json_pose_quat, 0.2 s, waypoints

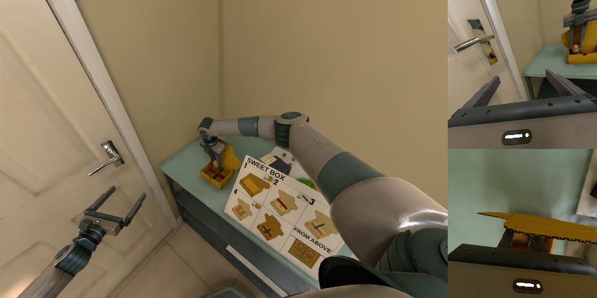R 727 -180 76, 9 -14 -99, -83 -55 0, 34. L 625 240 130, 87 -46 -18, -48 -87 -11, 128. Base. Camera 134 -25 755, 69 -23 -69, -32 -95 0
{"right": {"position": [0.727, -0.180, 0.076], "rotation": [0.042, 0.878, -0.471, 0.075], "gripper": 0.034}, "left": {"position": [0.625, 0.240, 0.130], "rotation": [0.118, 0.734, -0.227, 0.629], "gripper": 0.128}, "base": [0.000, 0.000, 0.000]}

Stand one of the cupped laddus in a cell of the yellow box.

{"right": {"position": [0.727, -0.179, 0.046], "rotation": [0.040, 0.878, -0.471, 0.075], "gripper": 0.032}}
